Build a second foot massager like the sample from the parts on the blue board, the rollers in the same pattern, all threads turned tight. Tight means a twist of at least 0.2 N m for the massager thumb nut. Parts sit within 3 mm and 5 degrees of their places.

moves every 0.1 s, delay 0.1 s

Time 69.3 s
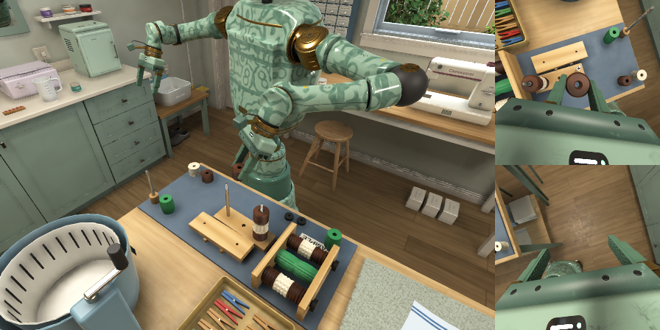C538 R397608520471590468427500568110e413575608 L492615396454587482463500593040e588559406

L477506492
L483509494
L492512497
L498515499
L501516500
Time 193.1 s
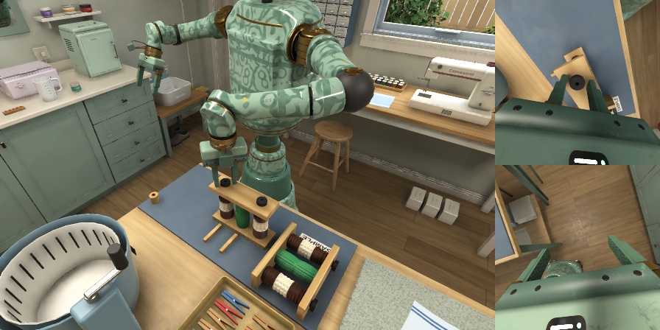C538 R397608520471590468427500568110e413575608 L484623394500600500590500543035e555556396

L500500500500491500500
L500500500500520500500
L500500500500543500500
L500501500500553500500e501502500
L500501500500554500500
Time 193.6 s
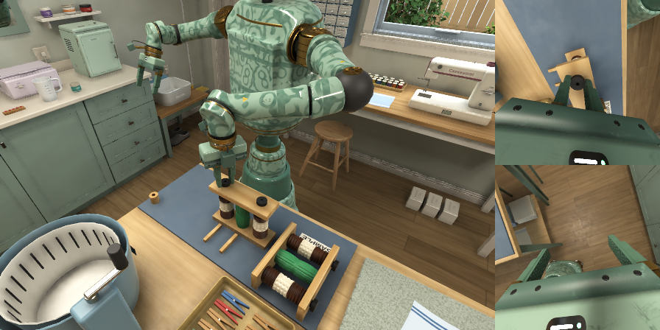C538 R397608520471590468427500568110e413575608 L484623394500600500598500522025e555557396

L500501500500555500500
L500502500500555500500
L500502500499555500500
L501503500499555500500
L501503500500555499500
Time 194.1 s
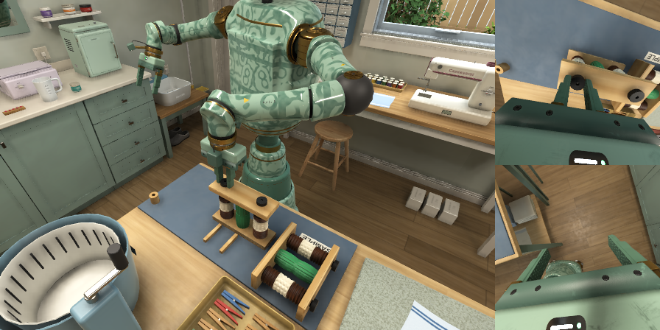C538 R397608520471590468427500568110e413575608 L484623394499600500569501428026e556559396

L500503500500555499500
L500503500499555499500
L500503500499555499500
L500503500499555499500
L501503500499555499500
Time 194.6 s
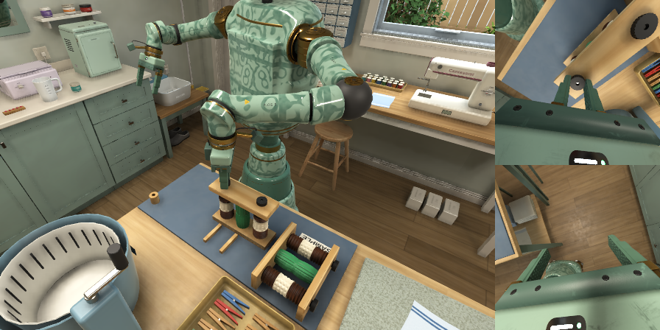C538 R397608520471590468427500568110e413575608 L484623394500600500474500403026e556563397

L501503500500555499500
L500503500500555499500e500503500
L500503500500555500500
L500503500500555500500
L500503500499555499500
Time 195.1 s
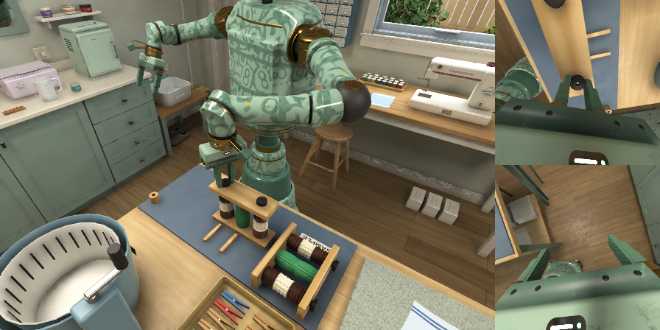C538 R397608520471590468427500568110e413575608 L484623394500600500404500472025e556565397

L500503500499555499500
L500503500500555499500
L500503500500555499500
L500503500500555499500
L500503500500555499500
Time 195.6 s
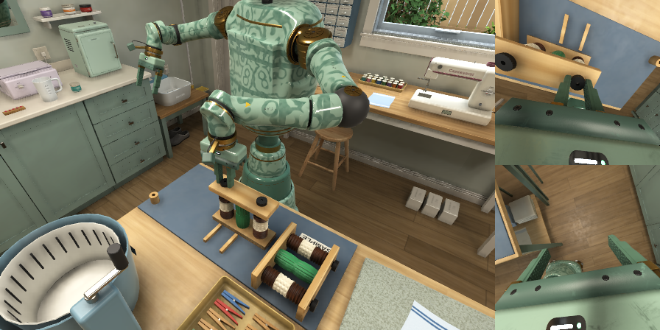C538 R397608520471590468427500568110e413575608 L484623394500600500426500567025e556568397

L500503500500555499500
L500503500500552500500
L501503500500533500500
L501502500499513500500
hold
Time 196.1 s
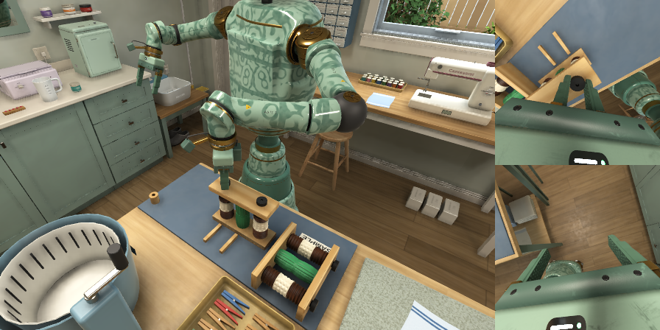C538 R397608520471590468427500568110e413575608 L484623394499600500496500600026e556571398

hold
L501502500500513499500
L501502500500523499500
L500502500500518500500
hold
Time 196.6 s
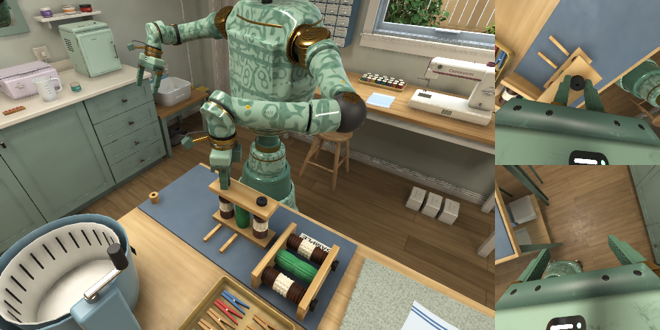C538 R397608520471590468427500568110e413575608 L484623394500600500516500599026e556571398

hold
hold
L501501500
L501500500500501500514
L501499500
L500498500
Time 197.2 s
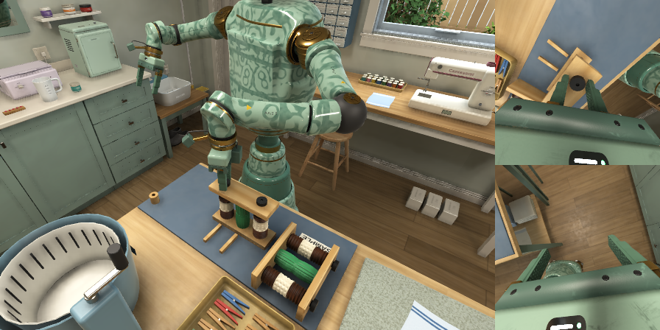C538 R397608520471590468427500568110e413575608 L484623394499600500520500598040e556571398

hold
hold
hold
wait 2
L501483500
L501467498
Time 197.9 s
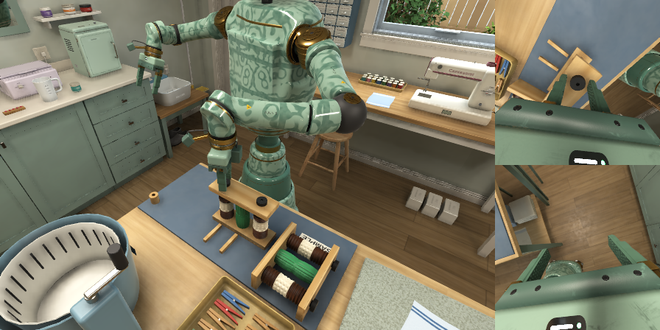C538 R397608520471590469427500568110e413575608 L484620394499600500520500598040e556570398

L503459488
L506461477
L509468466500499499500
L511475459
L511480457
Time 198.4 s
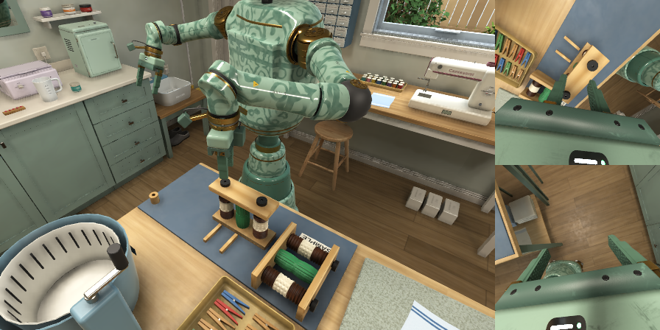C538 R397608520471590468427500568110e413575608 L487602380500600500519500598040e556562397

L510482459
L508486468
L506490478
L503495489
L501498496
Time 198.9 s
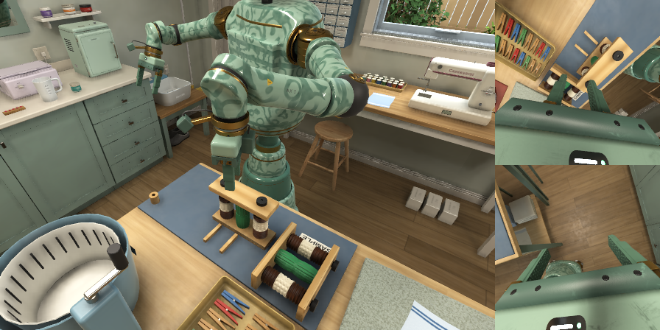C538 R397608520471590468427500568110e413575608 L491595365500600501519499598040e553560396

hold
hold
hold
hold
hold
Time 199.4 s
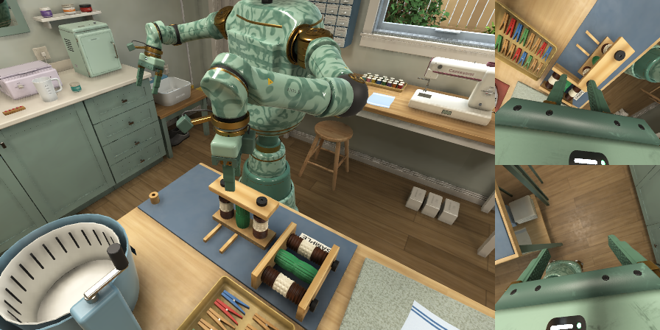C538 R397608520471590468427500568110e413575608 L491595365500600500519500598040e553560396

hold
hold
hold
hold
hold
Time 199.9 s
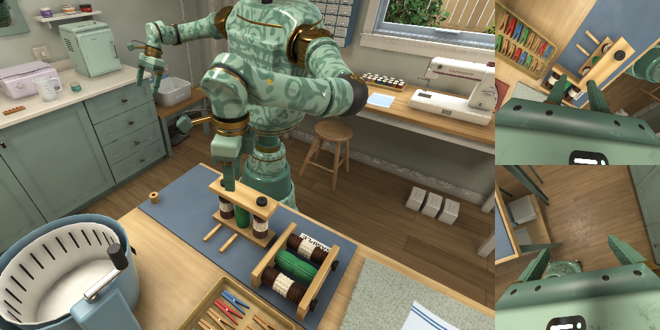C538 R397608520471590468427500568110e413575608 L491595365500600500519500598040e553560396

done
